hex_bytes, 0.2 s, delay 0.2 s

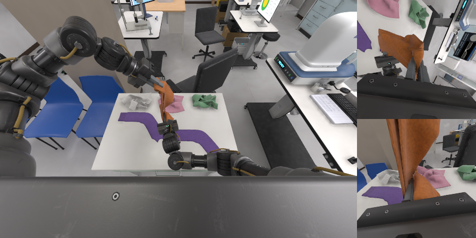R -79 601 407, -21 17 96, 97 -6 23, 4. L -85 370 409, 66 74 12, 74 -67 6, 7. Base. Camera 1553, 0 85 53, 100 0 0

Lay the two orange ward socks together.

80781780A80E81265FFFF7F07F88237F17E0804F60800800800
